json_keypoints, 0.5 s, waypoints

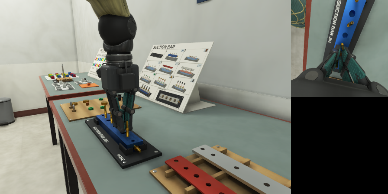R 646 -262 839, 0 0 -100, 100 -10 0, 8. Camera 422 -679 1019, 57 79 -24, 81 -59 -2
{"arm": {"points": [646.1, -262.2, 958.8, 632.1, -260.9, 838.8, 659.8, -263.6, 838.8]}}

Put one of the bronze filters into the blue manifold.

{"arm": {"points": [646.3, -261.6, 948.5, 636.3, -260.7, 828.5, 656.2, -262.6, 828.5]}}
